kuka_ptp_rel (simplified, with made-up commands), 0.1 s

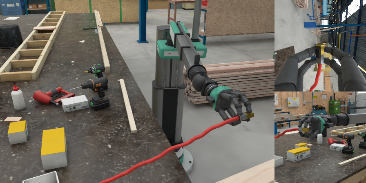R joints 5 250 271 80 -23 -80, 1281 -4 422, 95 31 -7, 7 2 100, 15, tips 19 -16 145, 18 16 144, -18 15 144, -18 -17 146. Torso joints 960. Camera 1999 -376 856, -90 4 -43, 4 100 0

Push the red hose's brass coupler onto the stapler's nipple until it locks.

PTP_REL {A1 0.37, A2 -13.5, A3 -13.6, A4 0.18, A5 -0.37, A6 -0.21}
GRIP(0.5)
